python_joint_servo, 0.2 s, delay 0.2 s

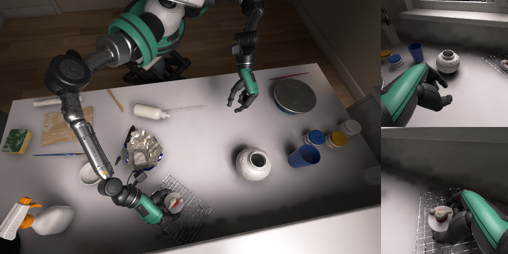R joints 9 115 -23 74 8 34 154, 595 -581 34, 31 56 -77, 87 -49 0, 43, tips 15 8 125, 15 87 125, 6 46 62, -10 43 56, -22 41 51. L joints 122 12 -83 88 74 -58 83, 589 -194 146, -13 -55 -82, -98 19 3, 8, tips 15 -30 125, 16 -63 125, 7 -44 74, -10 -40 66, -21 -39 60. Torso joints 64. Camera 650 -579 708, -23 36 -90, 82 57 2
right.servo_j([0.151, 2.007, -0.393, 1.290, 0.131, 0.593, 2.690])
right.gripper.move(0.043)
right.move_thumb(0.015, 0.008, 0.125)
right.move_index(0.015, 0.087, 0.125)
right.move_middle(0.006, 0.046, 0.062)
right.move_ring(-0.010, 0.043, 0.056)
right.move_little(-0.022, 0.041, 0.051)
left.servo_j([2.125, 0.210, -1.444, 1.528, 1.285, -1.004, 1.453])
left.gripper.move(0.008)
left.move_thumb(0.015, -0.030, 0.125)
left.move_index(0.016, -0.063, 0.125)
left.move_middle(0.007, -0.044, 0.074)
left.move_ring(-0.010, -0.040, 0.066)
left.move_little(-0.021, -0.039, 0.060)
torso.move(0.064)

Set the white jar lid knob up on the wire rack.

right.servo_j([0.132, 1.996, -0.376, 1.280, 0.129, 0.592, 2.684])
right.gripper.move(0.028)
right.move_thumb(0.015, 0.017, 0.124)
right.move_index(0.016, 0.078, 0.125)
right.move_little(-0.021, 0.041, 0.052)
left.servo_j([2.125, 0.208, -1.445, 1.525, 1.285, -1.003, 1.452])
left.move_index(0.015, -0.063, 0.125)
left.move_ring(-0.010, -0.040, 0.065)
